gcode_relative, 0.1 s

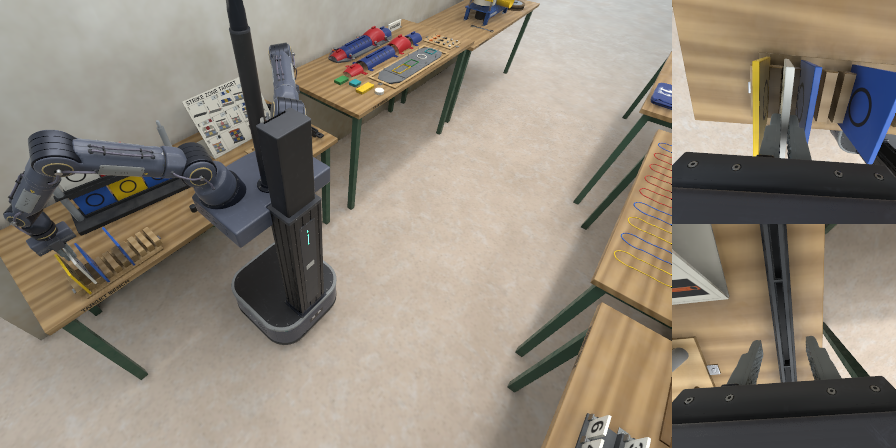R 503 -595 816, 0 0 -100, -1 -100 0, 50. L 296 634 874, 1 0 -100, 0 -100 0, 7. Base. Camera -808 525 1825, 42 -49 -76, -75 -66 2

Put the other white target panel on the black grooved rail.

T1 G91 G1 X-0.2 Y-0.3 Z-0.2
T2 G91 G1 X0.0 Y-1.0 Z25.0 A0.0 B0.0 C0.2 S0.2
